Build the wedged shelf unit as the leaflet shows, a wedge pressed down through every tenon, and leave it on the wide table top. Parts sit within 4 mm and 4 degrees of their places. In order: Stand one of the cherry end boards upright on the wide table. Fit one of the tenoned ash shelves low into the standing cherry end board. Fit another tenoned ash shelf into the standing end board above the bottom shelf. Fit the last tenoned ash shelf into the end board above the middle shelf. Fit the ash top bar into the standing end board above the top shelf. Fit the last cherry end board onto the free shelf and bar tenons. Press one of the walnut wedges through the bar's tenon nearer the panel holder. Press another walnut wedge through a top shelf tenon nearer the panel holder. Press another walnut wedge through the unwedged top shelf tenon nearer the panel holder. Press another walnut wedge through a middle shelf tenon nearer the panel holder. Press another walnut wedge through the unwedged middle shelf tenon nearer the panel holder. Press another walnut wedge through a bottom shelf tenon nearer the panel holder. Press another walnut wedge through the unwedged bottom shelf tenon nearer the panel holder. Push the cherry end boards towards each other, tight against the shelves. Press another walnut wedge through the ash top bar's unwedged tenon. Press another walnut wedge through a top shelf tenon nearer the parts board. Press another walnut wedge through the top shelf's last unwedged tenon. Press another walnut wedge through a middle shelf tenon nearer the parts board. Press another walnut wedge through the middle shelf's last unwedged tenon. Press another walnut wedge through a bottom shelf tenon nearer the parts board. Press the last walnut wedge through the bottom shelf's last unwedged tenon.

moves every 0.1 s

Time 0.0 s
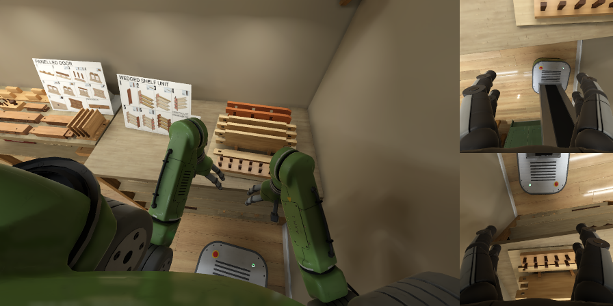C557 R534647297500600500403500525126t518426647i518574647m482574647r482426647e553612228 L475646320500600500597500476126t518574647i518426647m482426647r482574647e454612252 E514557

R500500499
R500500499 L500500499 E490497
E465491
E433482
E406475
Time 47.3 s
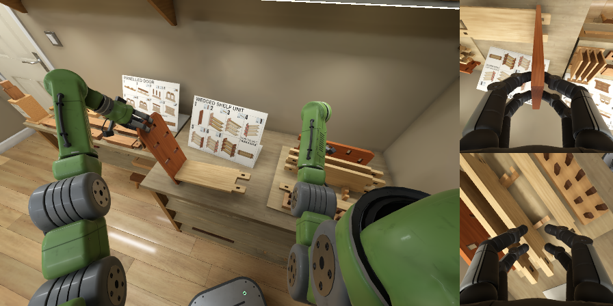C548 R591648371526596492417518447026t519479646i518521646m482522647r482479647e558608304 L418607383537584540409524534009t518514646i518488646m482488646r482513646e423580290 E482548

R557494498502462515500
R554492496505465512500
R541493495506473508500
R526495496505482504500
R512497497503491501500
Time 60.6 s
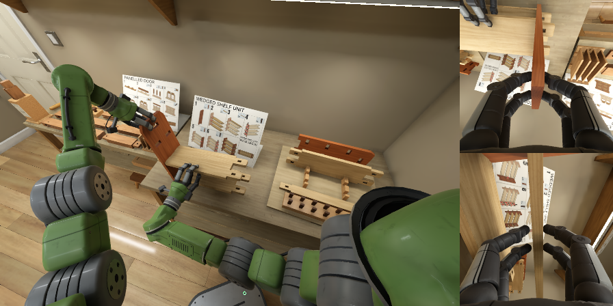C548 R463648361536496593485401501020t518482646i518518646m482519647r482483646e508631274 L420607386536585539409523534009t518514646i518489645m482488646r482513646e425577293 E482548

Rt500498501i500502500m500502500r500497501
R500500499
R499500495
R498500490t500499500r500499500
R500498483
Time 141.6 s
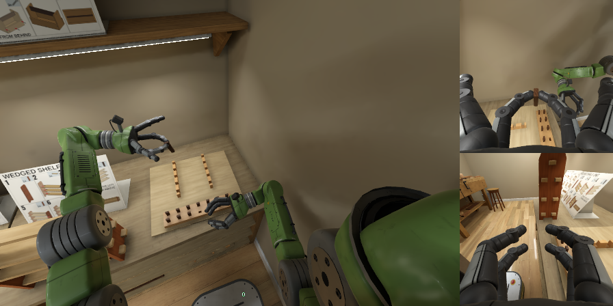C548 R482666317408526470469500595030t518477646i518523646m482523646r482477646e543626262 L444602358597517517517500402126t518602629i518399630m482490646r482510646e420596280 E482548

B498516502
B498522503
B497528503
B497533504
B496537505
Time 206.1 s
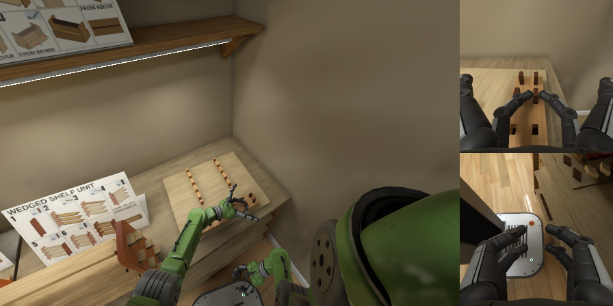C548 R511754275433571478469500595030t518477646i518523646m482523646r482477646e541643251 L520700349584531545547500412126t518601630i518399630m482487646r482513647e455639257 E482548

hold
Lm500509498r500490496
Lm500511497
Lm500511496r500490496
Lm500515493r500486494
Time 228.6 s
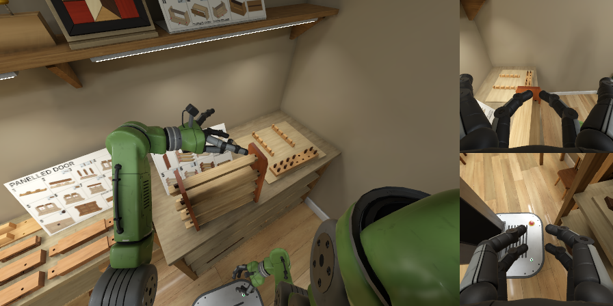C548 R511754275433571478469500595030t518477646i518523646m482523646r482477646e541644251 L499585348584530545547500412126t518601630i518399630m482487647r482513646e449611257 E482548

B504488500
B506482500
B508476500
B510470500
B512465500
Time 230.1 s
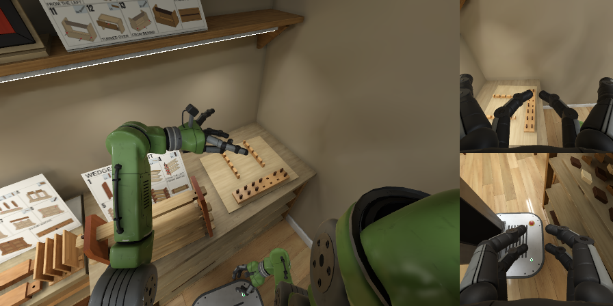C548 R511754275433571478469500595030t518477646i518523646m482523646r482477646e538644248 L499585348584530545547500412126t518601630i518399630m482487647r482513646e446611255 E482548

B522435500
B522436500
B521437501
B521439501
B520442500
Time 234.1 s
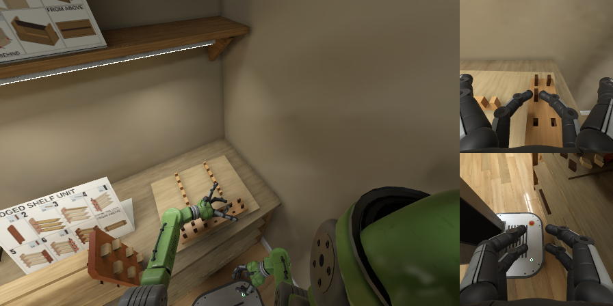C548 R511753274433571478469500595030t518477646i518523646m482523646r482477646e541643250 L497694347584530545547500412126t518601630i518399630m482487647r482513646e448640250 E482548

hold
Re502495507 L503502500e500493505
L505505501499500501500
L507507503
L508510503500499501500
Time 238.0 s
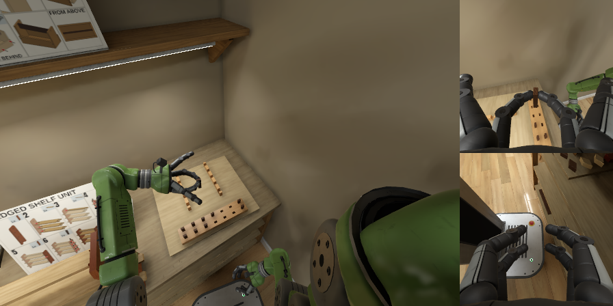C548 R511755275433571478469500595030t518477646i518523646m482523646r482477646e542644252 L472627336591533524526500403126t518602630i518399630m482489646r482509645e441623251 E482548

L475440489500508501500
L481454491500506500500
L488470494500504500500
L494485497
hold
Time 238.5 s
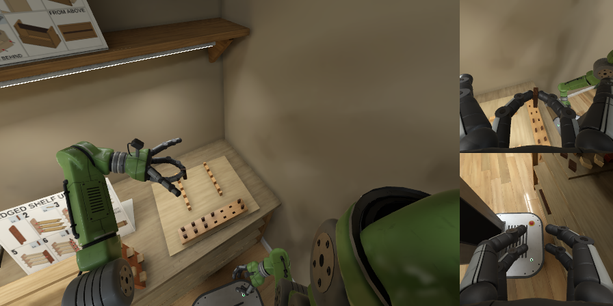C548 R511755274433571478469500595030t518477646i518523646m482523646r482477646e542644252 L463606332592534516517500402126t518602630i518399630m482489646r482509645e436612257 E482548

hold
hold
B500501500
B499505502
B498512504
B496519505
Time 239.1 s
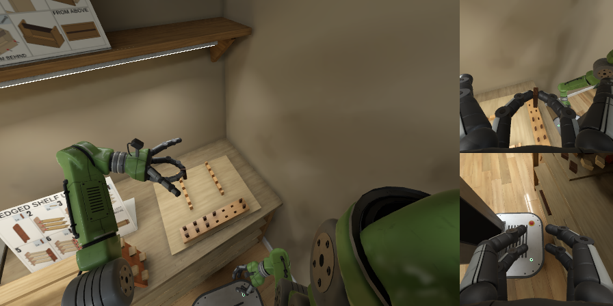C548 R510755274433570478469500595030t518477646i518523646m482523646r482477646e541643252 L463606332592535516517500401126t518602630i518399630m482489646r482509645e435612257 E482548

B494526507
B493532509
B492538510
B490543512
B489548513
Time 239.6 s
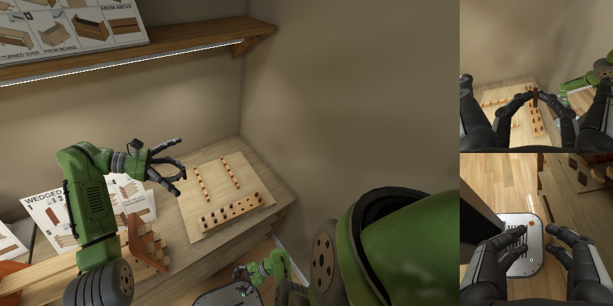C548 R511755274433571478469500595030t518477646i518523646m482523646r482477646e544643253 L463606332593534516517500401126t518602630i518399630m482489646r482509645e438612258 E482548

B489552514
B488555515
B487558517
B486561518
B485564518
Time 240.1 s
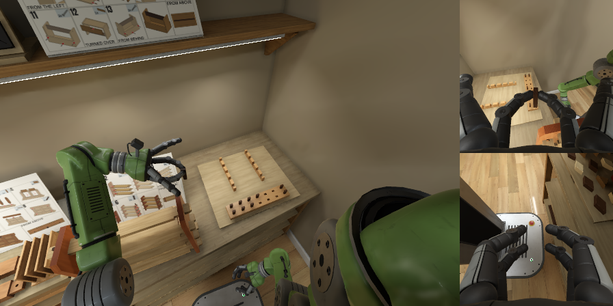C548 R511755274433571478469500595030t518477646i518523646m482523646r482477646e545644253 L463606332593534516517500401126t518602630i518399630m482489646r482509645e439612259 E482548

B485565518
B485565518
B485565518
B485565518
B486564518
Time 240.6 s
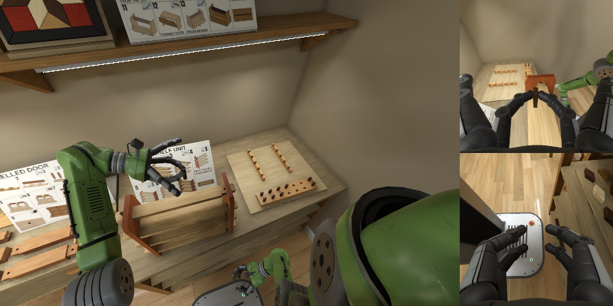C548 R511755274433571478469500595030t518477646i518523646m482523646r482477646e545644253 L463606332593534516517500401126t518602630i518399630m482489646r482509645e439612259 E482548

B487561517
B487558516
B487555515
B488552515
B490547513
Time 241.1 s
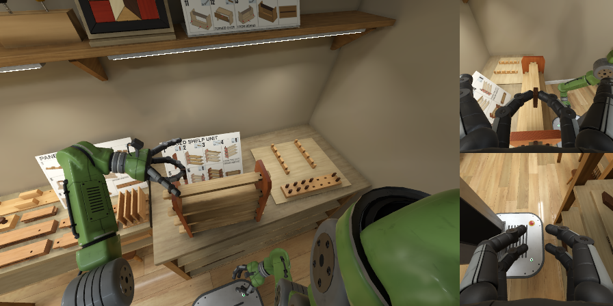C548 R512755275433571478469500595030t518477646i518523646m482523646r482477646e545644253 L463606333593534516517500401126t518602630i518399630m482489646r482509645e439612259 E482548

B491542512
B492537510
B493531509
B494525507
B496518505
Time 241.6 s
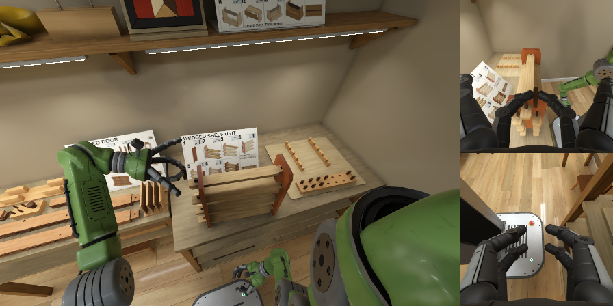C548 R512755275433571478469500595030t518477646i518523646m482523646r482477646e544644253 L464606333593534516517500401126t518602630i518399630m482489646r482509645e438612258 E482548

B498512503
B499506501
hold
hold
hold
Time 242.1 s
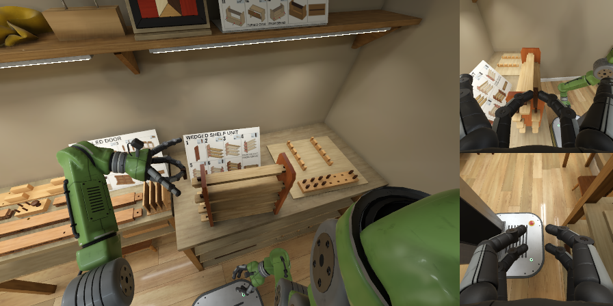C548 R511755274433571478469500595030t518477646i518523646m482523646r482477646e542644252 L463606332593534516517500401126t518602630i518399630m482489646r482509645e436612257 E482548

hold
hold
L498513497501500498500
L497529497501500495500
L495547497501499491500
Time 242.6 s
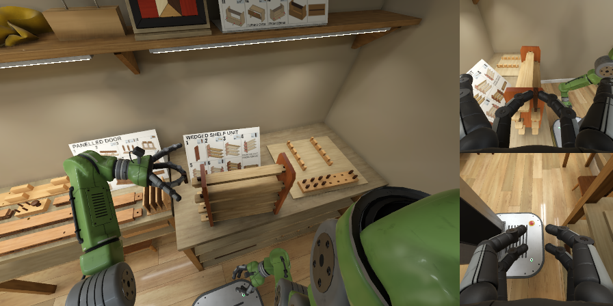C548 R511755275433571478469500595030t518477646i518523646m482523646r482477646e542644252 L462614332594529517517500402126t518602630i518399630m482489646r482509645e436615256 E482548

L494562497502499489500
L493570496502499489500
L493571496502499488500
L493569496502499488500
L496565496502499490500
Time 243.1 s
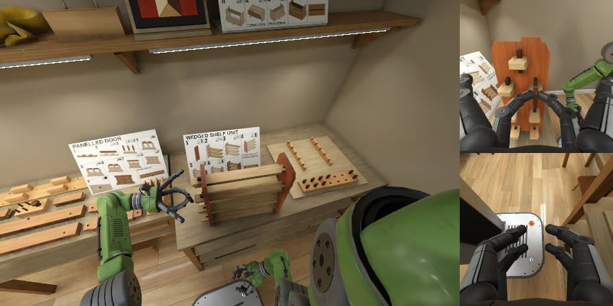C548 R511755275433571478469500595030t518477646i518523646m482523646r482477646e542644252 L459651331598507518519500402126t518602630i518399630m482489646r482509645e435628254 E482548

L504550498502499493500
L513533500501499496500
L518516502
L519506502500499500500
L514502501
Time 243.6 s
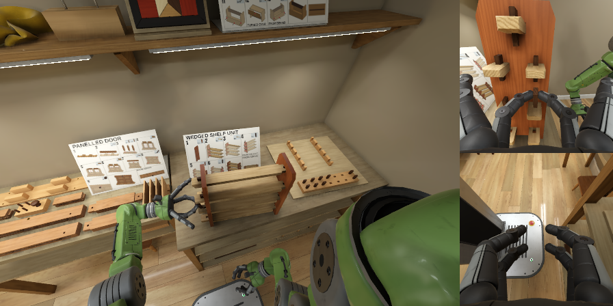C548 R511755274433571478469500595030t518477646i518523646m482523646r482477646e542644252 L465664331598500519519500402126t518602630i518399630m482489646r482509645e435633256 E482548

L509501500
hold
hold
hold
hold
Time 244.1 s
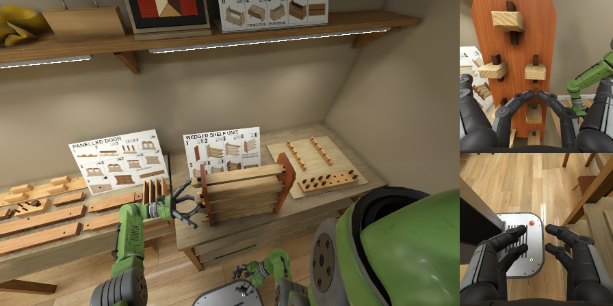C548 R511755274433571478469500595030t518477646i518523646m482523646r482477646e542644252 L467664332598500520520500402126t518602630i518399630m482489646r482509645e436633256 E482548

L502500500
L503501501500501501500
L504502501500501504500
L505503501500500506500
L506503500499500507500
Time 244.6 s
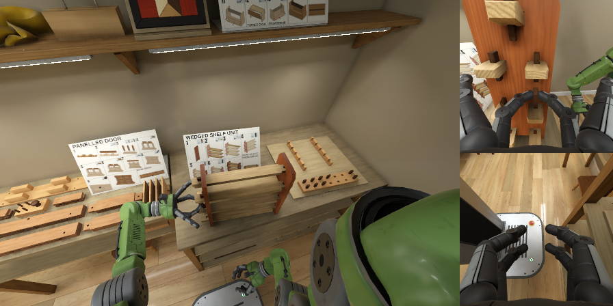C548 R511755274433571478469500595030t518477646i518523646m482523646r482477646e542644252 L469666333598506519519501402126t518602630i518399630m482489646r482509645e437633256 E482548

L506502500498500509500
L506503500498500509500
L506503500499500509500
L504503500499500507500
L502501500499500504500
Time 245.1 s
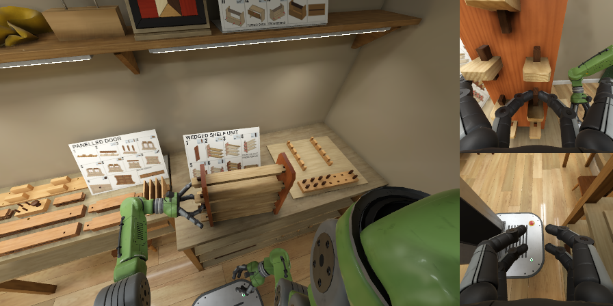C548 R511755275433571478469500595030t518477646i518523646m482523646r482477646e542644252 L471668333596521519519500402126t518602630i518399630m482489646r482509645e439633253 E482548

L502500499500500502500
hold
hold
L501500499500500501500
L502501499500500502500
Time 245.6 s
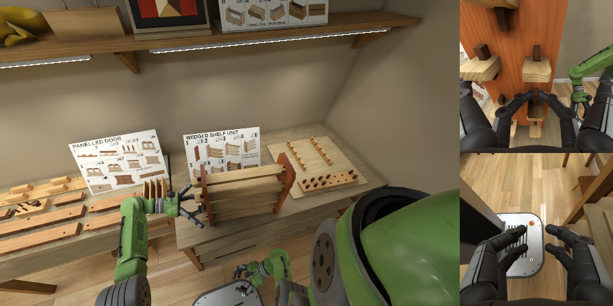C548 R511755274433571478469500595030t518477646i518523646m482523646r482477646e542644252 L472668333595523519519501402126t518602630i518399630m482489646r482509645e440633253 E482548

L503502499499500503500
L503503499499500504500
L502505499500500502500
L501507499
L500509499500500499500
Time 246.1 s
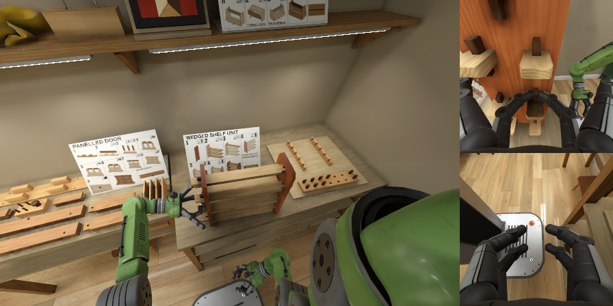C548 R511755275433571478469500595030t518477646i518523646m482523646r482477646e542644252 L473671333595526519519501402126t518602630i518399630m482489646r482509645e440633253 E482548

L500509499500500499500
L500507499501500499500
L501505499
L501502499
L501500499500500500500
hold
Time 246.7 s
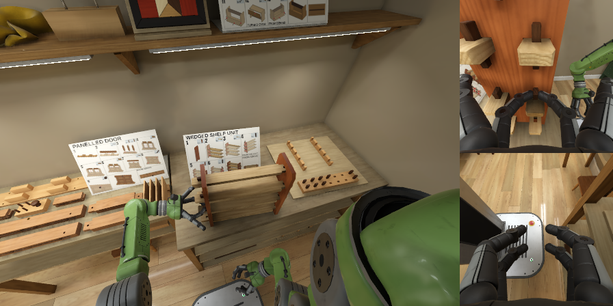C548 R511755275433571478469500595030t518477646i518523646m482523646r482477646e542644252 L473674333595525519519501402126t518602630i518399630m482489646r482509645e440634254 E482548

hold
Lm500497500r500506500
Lm500496500r500508500
Lm500495500r500507499
Lr500505500
Lm500500501r500499500
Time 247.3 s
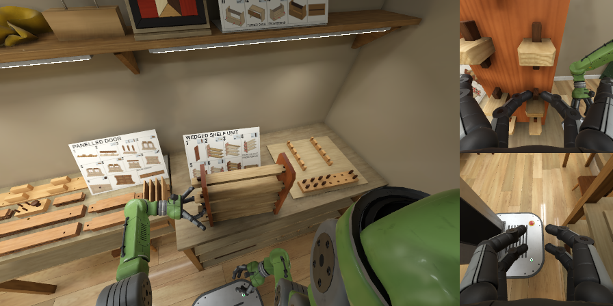C548 R511755275433571478469500595030t518477646i518523646m482523646r482477646e542644252 L473674333595525519519501402126t518602630i518399630m482485646r482516645e440634254 E482548

Lm500502501r500497501
Lm500505501
Lt500499500m500506500
Lm500506499
Lm500505498r500499500
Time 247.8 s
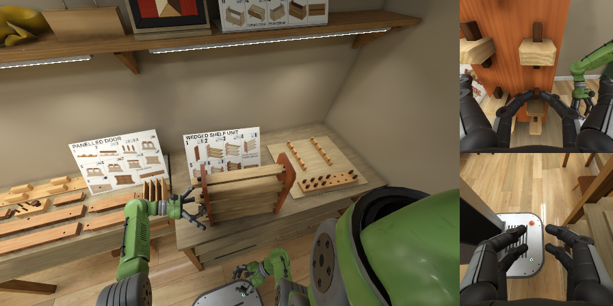C548 R511755274433571478469500595030t518477646i518523646m482523646r482477646e542644252 L473674333595525519519501402126t518601630i518399630m482490647r482513646e440634254 E482548

Lm500502497
Lt500500501m500499498
L499499499m500496499r500498500
L496499498t500501500m500494500r500497500
L491498497r500497500
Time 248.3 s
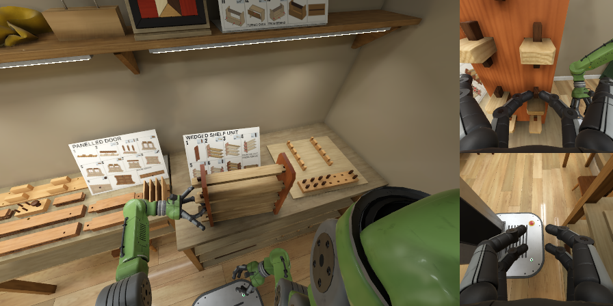C548 R511755274433571478469500595030t518477646i518523646m482523646r482477646e542644252 L472674333595525519519501402126t518601631i518399630m482487645r482512646e439634254 E482548

L482495496m500499501r500499500
L473490495m500502501r500501500
L472477494500499500500
L477463493499498501500
L486448494499497501500
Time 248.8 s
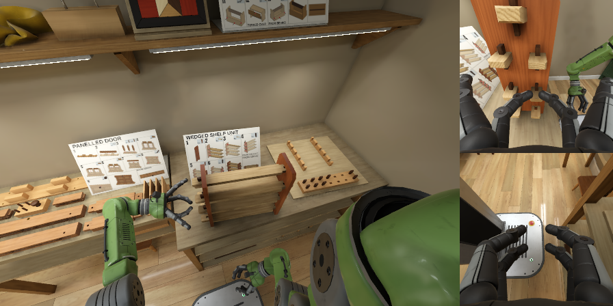C548 R511755274433571478469500595030t518477646i518523646m482523646r482477646e542644252 L459662330594526521522500402126t518602630i518399630m482487646r482512646e437631252 E482548

L495438495499496501500
L503433497499495502500r500501500
L509432499499495502500
L519435503499495501500
L528440506499495501500
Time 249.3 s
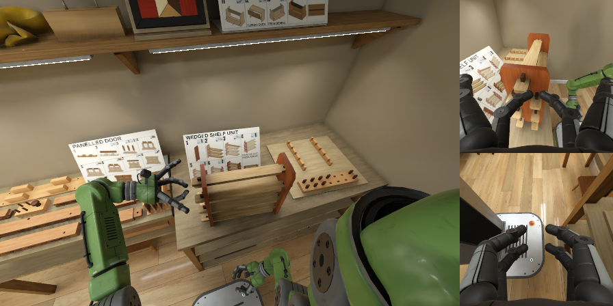C548 R511755275433571478469500595030t518477646i518523646m482523646r482477646e542644252 L463628331590531530532499405126t518602630i518399630m482487646r482513646e440623246 E482548

L540452509499494502500
L550462512500494502500
L558475515500494501500
L563486517500495501500
L565496518500495502500
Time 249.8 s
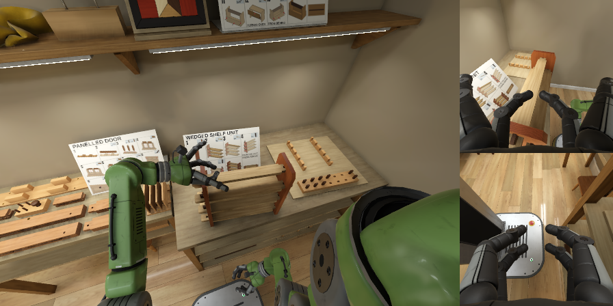C548 R511755275433571478469500595030t518477646i518523646m482523646r482477646e542644252 L489613339586534537540499408126t518602630i518399630m482487646r482513646e447621245 E482548

L564501518500495502500
L561505517500495501500
L556507516500496501500
L541506511500497501500
L525504506
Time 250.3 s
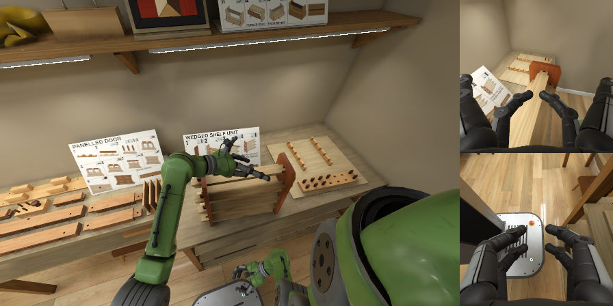C548 R511755274433571478469500595030t518477646i518523646m482523646r482477646e541644252 L518615348582537543547500411126t518602630i518399630m482487646r482513646e454621250 E482548

L511503502500499500500
hold
hold
hold
L500499499
hold
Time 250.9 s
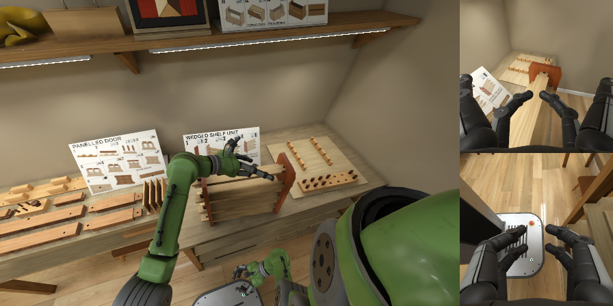C548 R511755275433571478469500595030t518477646i518523646m482523646r482477646e542644252 L521616349582537544547499412126t518602630i518399630m482487646r482513646e455621251 E482548

B500498500
B501494498
B503488496
B505481494
B506474493
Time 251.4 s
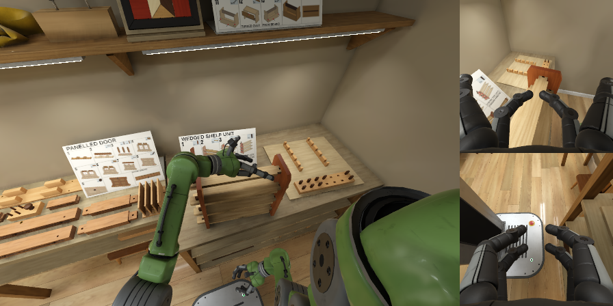C548 R512755275433571478469500595030t518477646i518523646m482523646r482477646e542644252 L522615349582537544547500412126t518602630i518399630m482487646r482513646e455621251 E482548

B507468491
B509462488
B510457487
B510452486
B511448485
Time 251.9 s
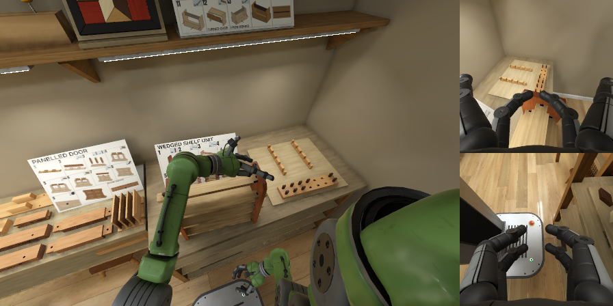C548 R511755275433571478469500595030t518477646i518523646m482523646r482477646e540644251 L521616349582537544547499412126t518602630i518399630m482487646r482513646e453621249 E482548

B512444483
B513442482
B513440482
L501500499 B514437481
B514436481
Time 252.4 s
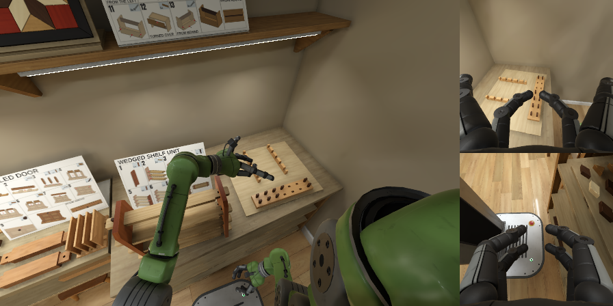C548 R511755275433571478469500595030t518477646i518523646m482523646r482477646e539644251 L521616349582537544547499412126t518602630i518399630m482487646r482513646e452621249 E482548

B514436481
B513436481
B513438481
B513440482
B513442483
